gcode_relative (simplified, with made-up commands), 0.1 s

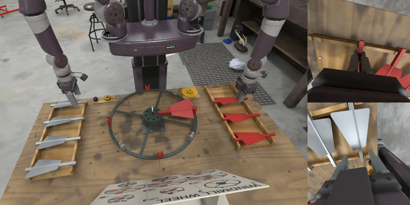R 199 -427 83, 0 0 -100, -100 1 0, 68. L 310 423 45, 0 1 -100, 100 0 0, 11. Base. Camera 876 -111 672, -70 9 -71, 15 99 -2

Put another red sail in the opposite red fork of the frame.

T2 G91 G1 X-0.1 Y-0.2 Z13.6 A0.0 B0.0 C0.0 S0.0
